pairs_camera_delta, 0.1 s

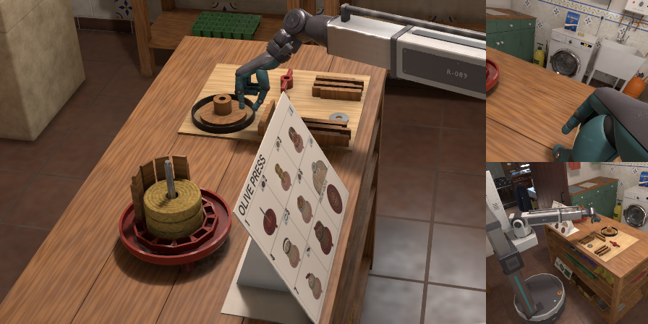R 14 -140 1925, -6 97 22, -97 -11 21, 4, tips 15 31 122, 15 64 123, 7 36 86, -8 31 79, -18 33 70. Base. Camera 1137, -5 -81 -58

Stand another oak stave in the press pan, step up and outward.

position x=+38 y=-17 z=+49 rotation rx=-4.0 ry=-0.1 rz=+0.4 grip=-1 thumb thumb_x=+0 thumb_y=+0 thumb_z=+0 index index_x=+0 index_y=+0 index_z=+0 middle middle_x=+0 middle_y=+0 middle_z=+0 ring ring_x=+0 ring_y=+0 ring_z=-1 little little_x=+0 little_y=+0 little_z=+0 | base forward=+0 left=+0 turn_left=+0.0
